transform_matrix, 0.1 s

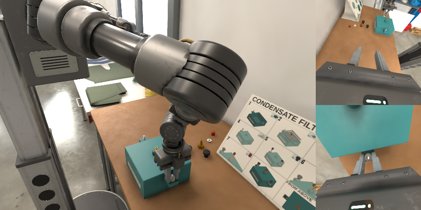R 320 -393 911, 0 0 -100, 100 5 0, 21. L 487 240 1100, -2 -85 -53, -100 1 1, 40. Base. Camera 81 -813 1454, 36 80 -48, 91 -41 0
right matrix: -0.050 0.999 -0.003 0.320 0.999 0.050 -0.001 -0.393 -0.001 -0.003 -1.000 0.911; gripper: 0.021
left matrix: 0.000 -1.000 -0.017 0.487 -0.530 0.014 -0.848 0.240 0.848 0.009 -0.530 1.100; gripper: 0.040
base: 0.000 0.000 0.000

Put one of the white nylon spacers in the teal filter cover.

right matrix: -0.050 0.999 -0.004 0.321 0.999 0.050 -0.001 -0.393 -0.001 -0.004 -1.000 0.911; gripper: 0.033
left matrix: 0.001 -1.000 -0.017 0.487 -0.530 0.014 -0.848 0.240 0.848 0.009 -0.530 1.100
